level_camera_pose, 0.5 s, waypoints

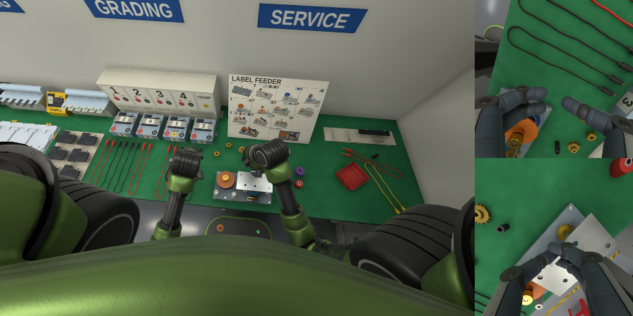R 71 681 260, 8 99 -8, 66 -11 -74, 0, tips 0 -5 144, 12 0 144, -12 6 145. L -169 700 270, 0 100 0, -26 0 97, 18, tips 0 18 130, 12 -17 130, -12 -17 131. Base. Camera 785, 0 91 42, 100 0 0
R518670315508599492566489426000t500500500i500500500m500500500 L458675318500600500474500597018t500500500i500500500m500500500 B500500500

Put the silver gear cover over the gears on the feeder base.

R518673315t500515492i500489494m500479488 L458675318500600499474501597018 B501500500
